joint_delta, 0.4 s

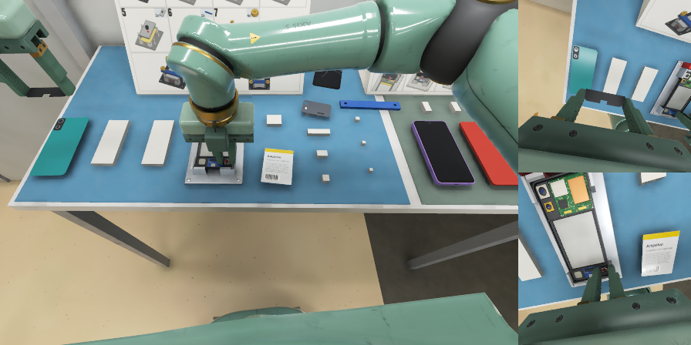R joints 100 8 -96 96 -123 102 -117, 448 29 866, -1 0 -100, -11 -99 0, 14. L joints 130 51 -117 94 139 -102 65, 538 313 984, 0 0 -100, -9 -100 0, 67. Torso joints 240. Base. Camera 176 -7 1257, 51 -5 -86, -11 -99 0

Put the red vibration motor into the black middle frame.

R503500501500502501499500 L500500500500500500500496 B500500500
